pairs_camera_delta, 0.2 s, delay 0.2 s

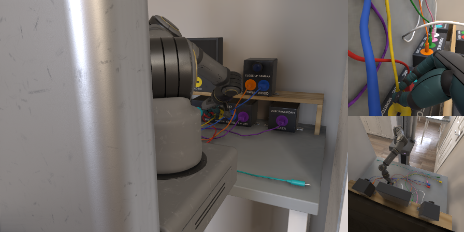R 152 1 1112, 36 53 76, -88 -8 47, 0, tips 13 29 105, 13 48 106, 6 37 54. Base. Camera 363, -3 -96 -28

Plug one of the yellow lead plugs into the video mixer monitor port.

position x=+3 y=+1 z=+6 rotation rx=+0.5 ry=+0.1 rz=-0.1 grip=-1 thumb thumb_x=+1 thumb_y=+6 thumb_z=-2 index index_x=+1 index_y=-6 index_z=-2 middle middle_x=+0 middle_y=+0 middle_z=+1 | base forward=+0 left=+0 turn_left=+0.0
